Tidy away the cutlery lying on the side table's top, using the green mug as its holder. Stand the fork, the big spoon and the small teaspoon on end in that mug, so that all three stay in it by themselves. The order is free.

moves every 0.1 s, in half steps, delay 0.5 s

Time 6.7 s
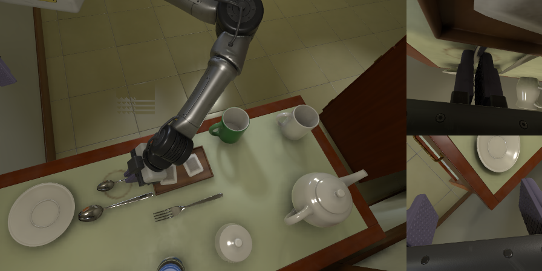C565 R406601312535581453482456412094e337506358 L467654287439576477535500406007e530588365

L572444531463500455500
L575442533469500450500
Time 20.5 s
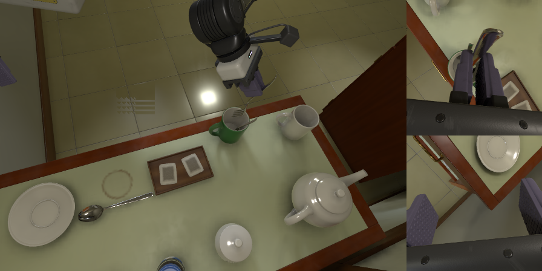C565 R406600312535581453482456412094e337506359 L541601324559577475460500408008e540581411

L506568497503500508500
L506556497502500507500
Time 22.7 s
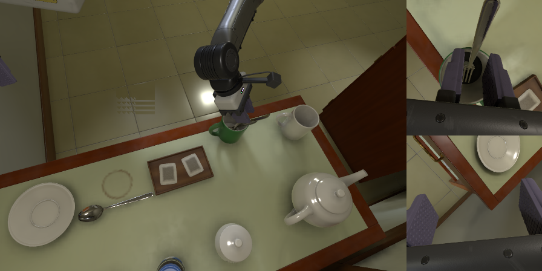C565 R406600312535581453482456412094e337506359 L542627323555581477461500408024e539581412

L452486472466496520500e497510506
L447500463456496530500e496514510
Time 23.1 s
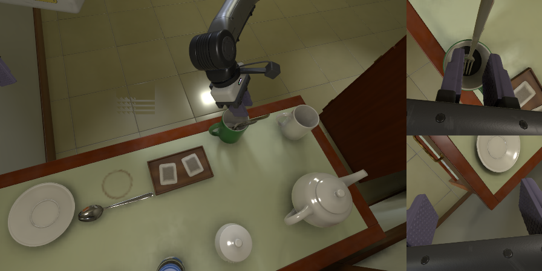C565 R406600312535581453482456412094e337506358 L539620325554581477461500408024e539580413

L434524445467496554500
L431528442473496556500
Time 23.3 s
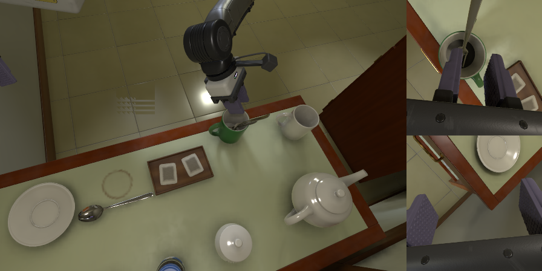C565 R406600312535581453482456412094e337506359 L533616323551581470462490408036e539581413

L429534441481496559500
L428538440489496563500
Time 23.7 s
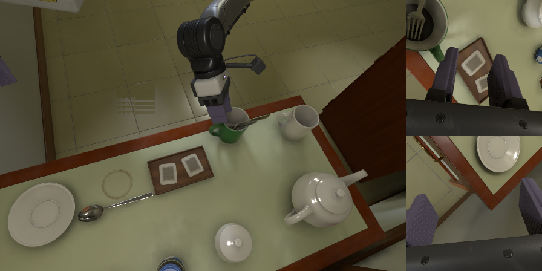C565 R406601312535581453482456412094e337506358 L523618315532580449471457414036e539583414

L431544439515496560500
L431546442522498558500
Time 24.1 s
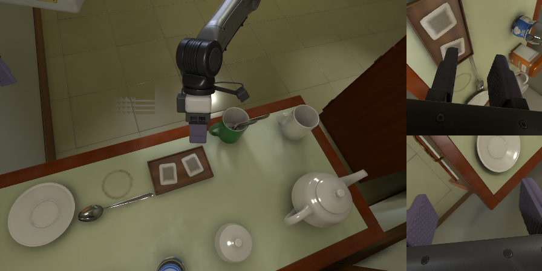C565 R406600312535581453482456412094e337506358 L506626302497579438500438421036e540583403

L438542452543498545500e471498392
L443540456546498539500
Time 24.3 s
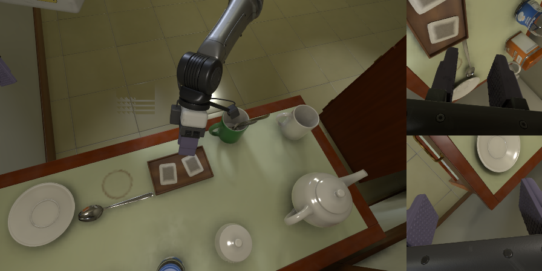C565 R406600312535581453482456412094e337506358 L501629297484579440510441420036e540582399

L451534458538498527500
L457534464525500514500
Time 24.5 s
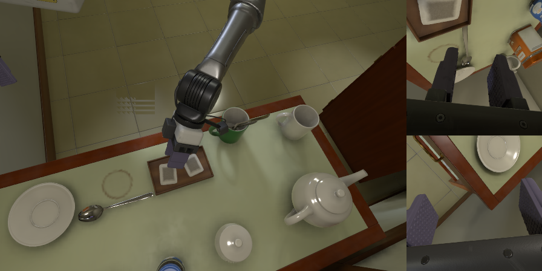C565 R407600312535581453482456412094e337506358 L494633291468578446522451416036e539582390

L463528469512500505500
L471524476504500501500
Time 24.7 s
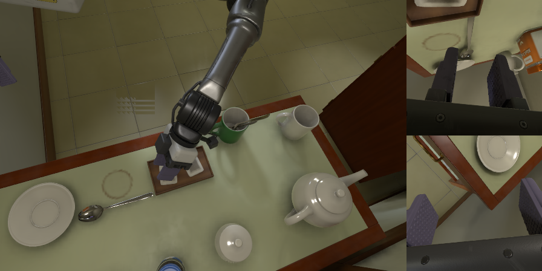C565 R407600312535581453482456412094e337506358 L486639284452577459532472410036e535582374

L484514485
hold
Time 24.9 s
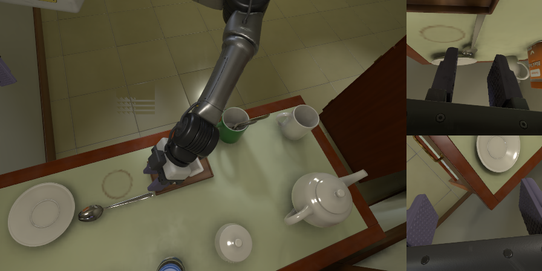C565 R406600312535581453482456412094e337506358 L481642281444576468534486407036e533582369

hold
hold
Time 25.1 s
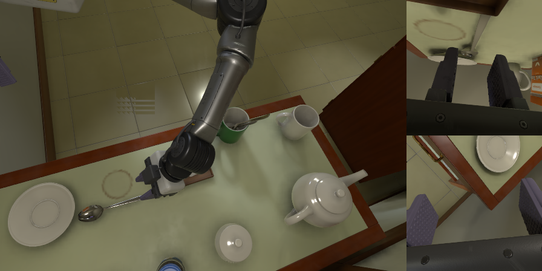C565 R406600312535581453482456412094e337506358 L477645277439576476535498406036e529583361

L484514496
L470528491
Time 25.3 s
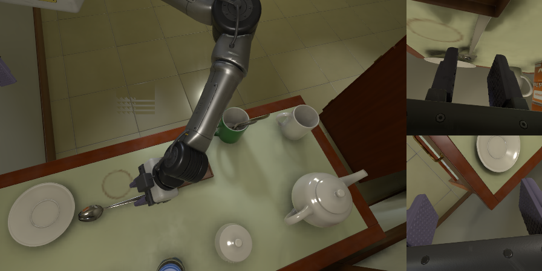C565 R406600312535581453482456412094e337506358 L473649274439576478535500406036e526585356

L466534490
L473530491500500500464
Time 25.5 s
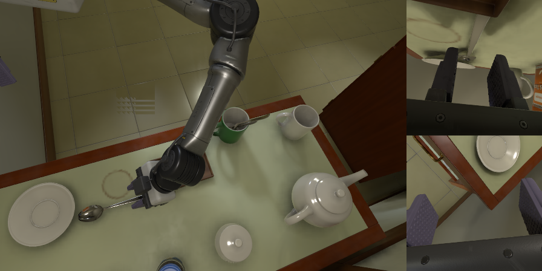C565 R406600312535581453482456412094e337506358 L473649273439576477535500406036e526585356

L487522496
L496512499
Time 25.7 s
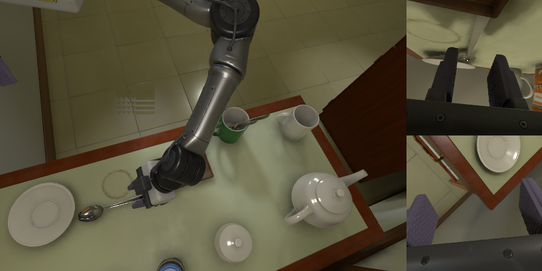C565 R407600312535581453482456412094e337506358 L473649273439576477535500406036e525585355

L499504499
hold
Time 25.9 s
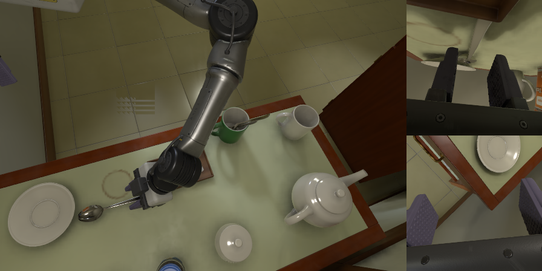C565 R407600312535581453482456412094e337506358 L470651273439576477535500406036e524586354

hold
hold
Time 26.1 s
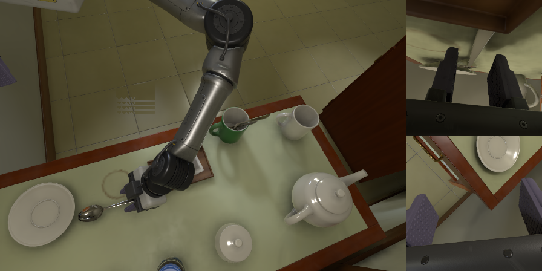C565 R406600312535581453482456412094e337506358 L467655271439576478535500406036e522588351

hold
L501488501
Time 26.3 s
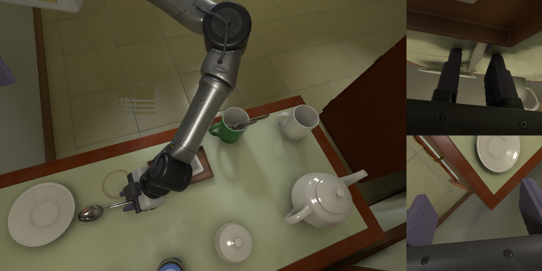C565 R407600312535581453482456412094e337506358 L467656271439576477535500406020e522588351

L503472503499500499500
L512458508490500496500
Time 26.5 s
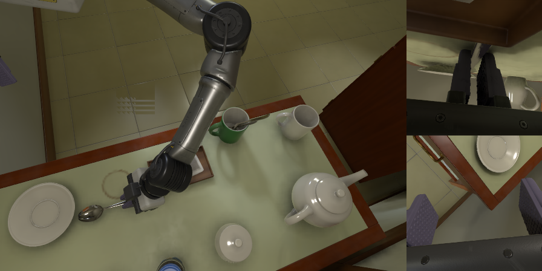C565 R407600312535581453482456412094e337506358 L466656271439576477535500406010e522588351

L523452516481500491500e527470538
L539448525470500483500
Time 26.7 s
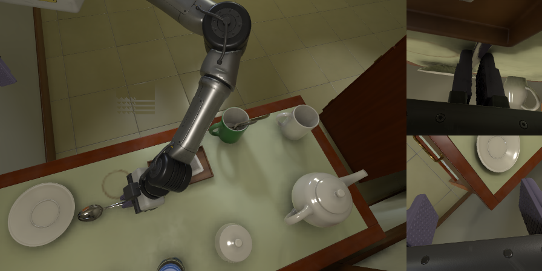C565 R406600312535581453482456412094e337506358 L466656271439576477535500406009e522588351

L549444529459502474500
L558442537456502465500
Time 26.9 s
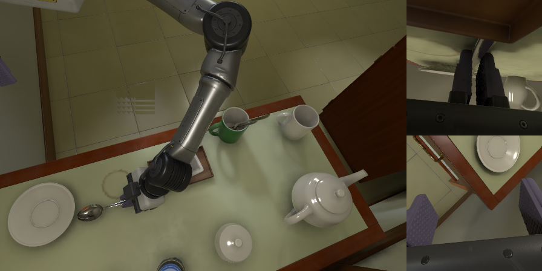C565 R406601312535581453482456412094e337506358 L466655271439576477535500406009e522588351

L561438543459502459500
L569436546465502455500
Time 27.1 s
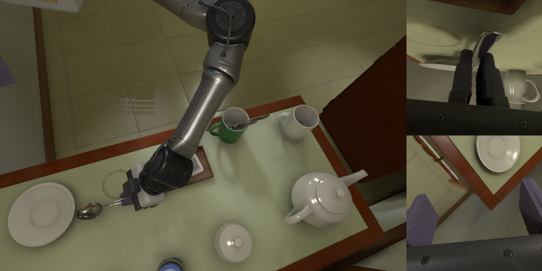C565 R406600312535581453482456412094e337506358 L468650272441576474535495406009e524586353

L576434550469500450500
L579434553475500447500
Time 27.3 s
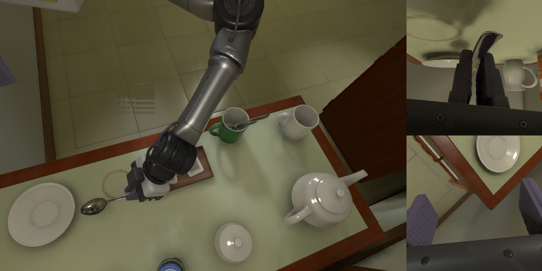C565 R406600312535581453482456412094e337506358 L474643276448577462533477409009e530581363

L580436557483502444500
L583436560493502442500
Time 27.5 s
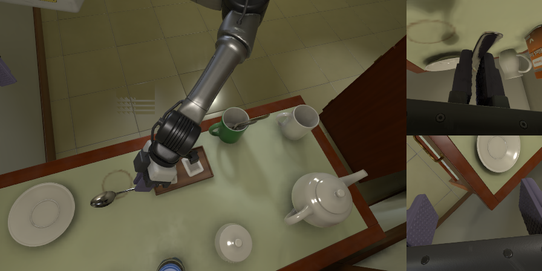C565 R406600312535581453482456412094e337506358 L478639279456577453530463412009e532580368

L583438560499502442500
L585438561504500442500e501520558
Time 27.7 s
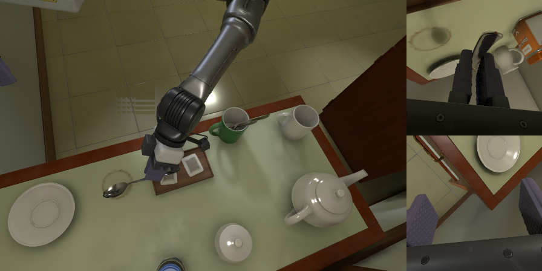C565 R406600312535581453482456412094e337506358 L488630285472576442520445419009e537580384

L584442563510500442500
L581446563519502444500
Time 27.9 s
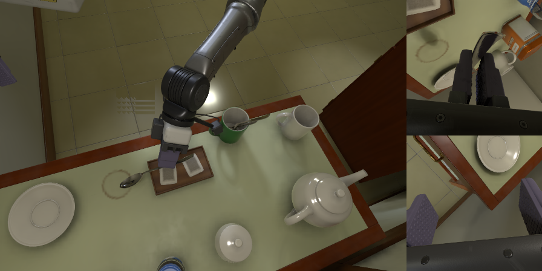C565 R406601312535581453482457412094e337506358 L494625290483576437511438422009e538581389

L578452560527502446500
L575458558535502450500
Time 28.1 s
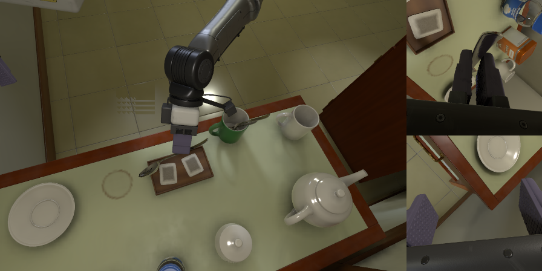C565 R406600312535581453482456412094e337506358 L502619296498577436498436423009e539583397

L569464555539500454500
L560474552545500460500
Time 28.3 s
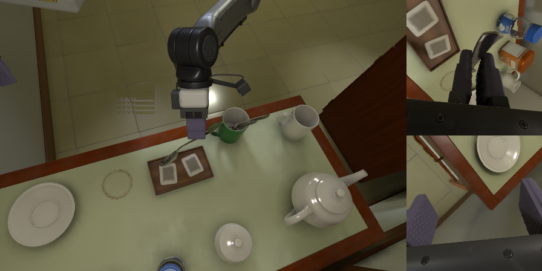C565 R406601312535581453482456412094e337506358 L513611304518576438482440422009e540586406

L552484547547502464500
L541496538539502476500e500500497
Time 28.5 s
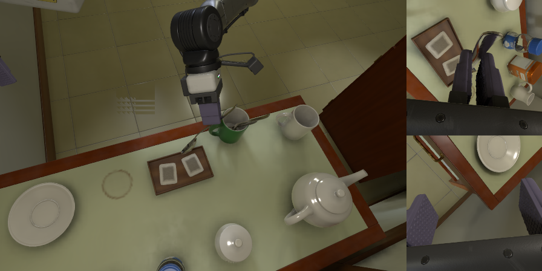C565 R406600312535581453482456412094e337506358 L521606311532576444471451418009e539586410

L531506528526500486500
L516506518
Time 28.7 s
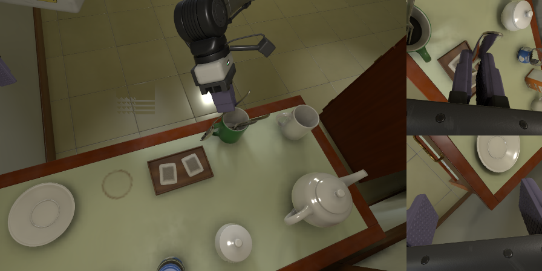C565 R406600312535581453482456412094e337506358 L528602316544577453464468412009e539585411

hold
L500500500
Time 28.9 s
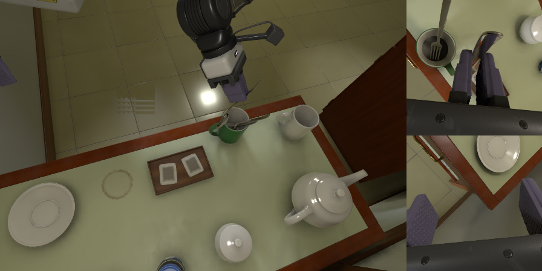C565 R406600312535581453482456412094e337506358 L533600322554577465461487409009e540584410

L500500497501500499500
hold
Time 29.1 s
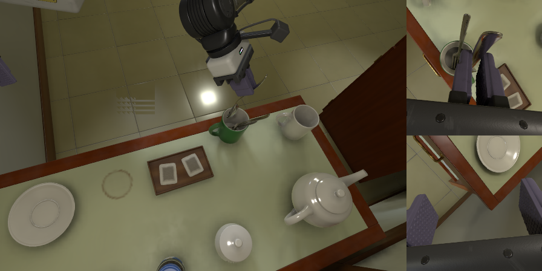C565 R407600312535581453482456412094e337506358 L536600324558576471460496408009e539584410

L500500500
L500502500
